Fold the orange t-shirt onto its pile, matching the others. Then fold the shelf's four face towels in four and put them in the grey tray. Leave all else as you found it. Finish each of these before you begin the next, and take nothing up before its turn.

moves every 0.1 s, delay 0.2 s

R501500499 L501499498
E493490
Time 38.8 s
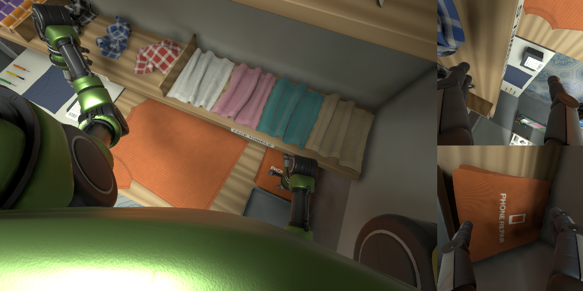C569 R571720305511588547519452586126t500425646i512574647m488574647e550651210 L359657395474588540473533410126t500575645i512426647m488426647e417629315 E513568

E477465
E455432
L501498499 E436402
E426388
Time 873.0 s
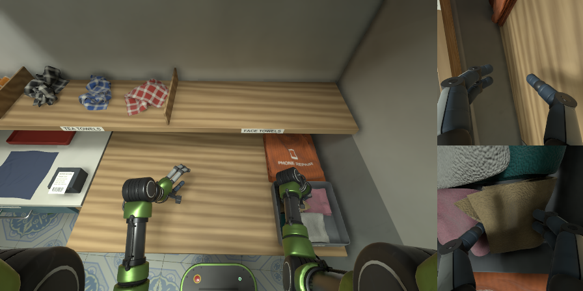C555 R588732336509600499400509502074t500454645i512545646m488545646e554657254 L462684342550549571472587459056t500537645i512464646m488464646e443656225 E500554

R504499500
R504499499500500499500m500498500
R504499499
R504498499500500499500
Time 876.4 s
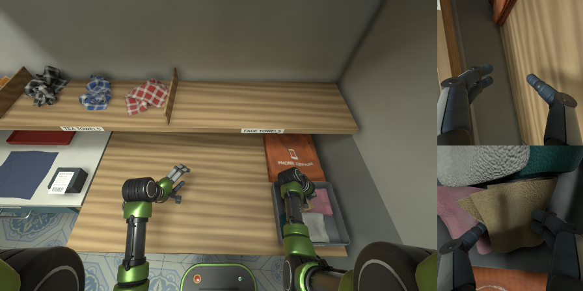C555 R593731336514599499401514501072t500454646i512544646m488543647e554657254 L462684342550549571472587459056t500537645i512464646m488464646e443656225 E500554

R498499499t500492500i500510500m500511500
Ri500507500m500508500
R498499499i500505500
R498499499m500504499
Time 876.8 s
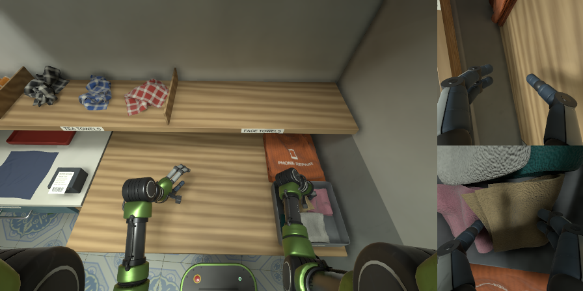C555 R592731336517599500401517501094t500444646i512555647m488555647e554657254 L462684342550549571472587459056t500537645i512464646m488464646e443656225 E500554

R497499499
R496500499m500501499
R495500499
R494500499i500500499
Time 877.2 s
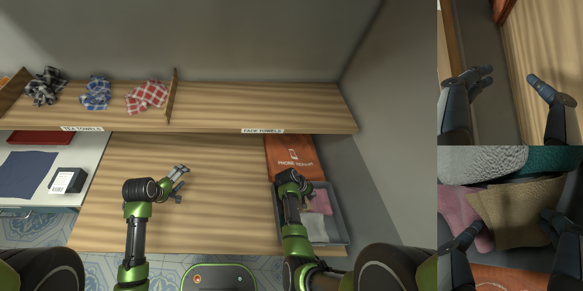C555 R592731336517599500401517501100t500443646i512559647m488560646e554657253 L462684342550549571472587459056t500537645i512464646m488464646e443656225 E500554

Rm500499500
R497499499
Ri500499500m500499500
hold
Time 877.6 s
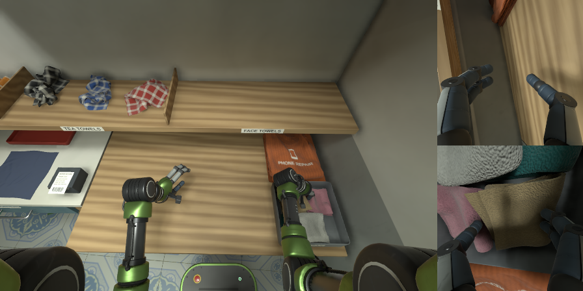C555 R590731336517599500401517501099t500442646i512558646m488559646e553657253 L462684342550549571472587459056t500537645i512464646m488464646e443656225 E500554

Rm500499501
Rm500499501
Ri500499501m500499501
hold
Rm500499500
hold
Rm500499500
hold
Rm500499500
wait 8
Ri500500499
hold
hold
hold
hold
hold
Ri500500501
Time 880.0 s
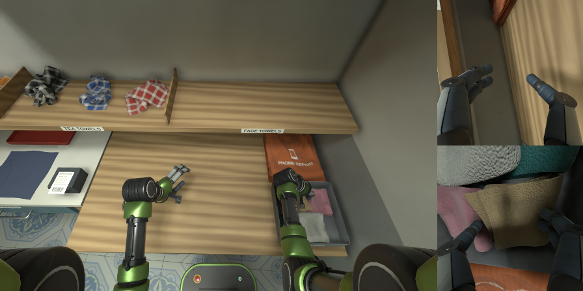C555 R590731336517599500401517501097t500442646i512557647m488557646e553657253 L462684342550549571472587459056t500537645i512464646m488464646e443656225 E500554

hold
Rm500500499
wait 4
Rm500500501
hold
hold
hold
R501496499i500500499
R501492499
R502486499
R502481499
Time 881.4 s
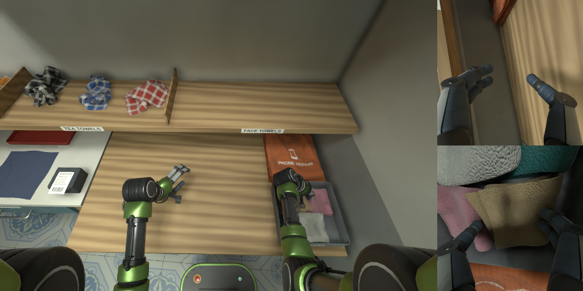C555 R590730336517599500401517501097t500442646i512557646m488557647e553657253 L462684342550549571472587459056t500537645i512464646m488464646e443656225 E500554

R502475498500500505500i500500501
R501470496500500511500
R501467493500500516500
R501465491500500518500
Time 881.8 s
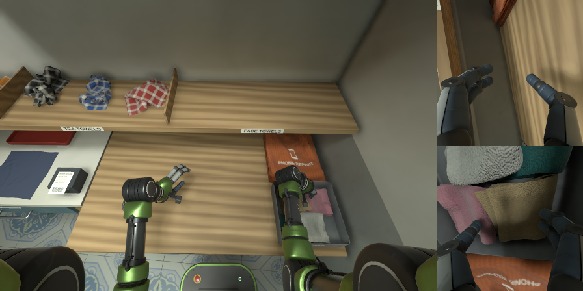C555 R590723336513599500401513501098t500442646i512557647m488557647e553658251 L462684342550549571472587459056t500537645i512464646m488464646e443656224 E500554

R499466490500500517500
R498467489500500516500
R496471489500500514500
R496475489500500512500
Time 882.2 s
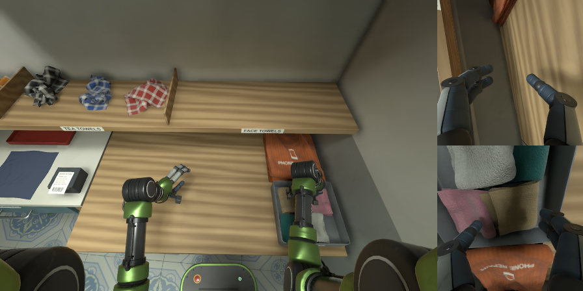C555 R590713333494600500400494501098t500442646i512557647m488557647e554658250 L462684342550549571472587459056t500537645i512464646m488464646e443656225 E500554

R496480491500500509500
R497485493500500507500
R498490495
hold
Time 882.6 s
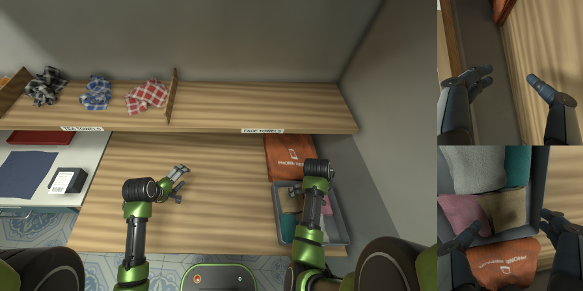C555 R588706330483598500402483501098t500442646i512557647m488557647e554658249 L462684342550549571472587459056t500537645i512464646m488464646e443656225 E500554

hold
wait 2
R502501501500500498500
R504503503500500497500
R506507505500500495500
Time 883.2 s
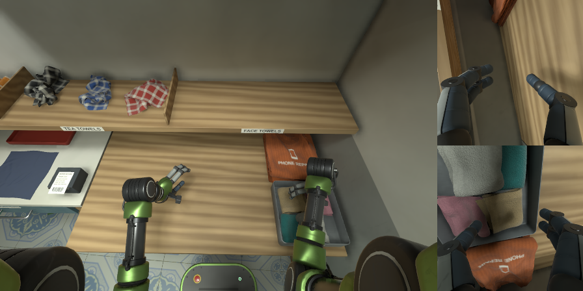C555 R588704330481598500402481501098t500442646i512557647m488557647e554658249 L462684342550549571472587459056t500537645i512464646m488464646e443656225 E500554

R508510506500500493500
R510514508500500490500
R511517509500500488500
R510519510500500487500
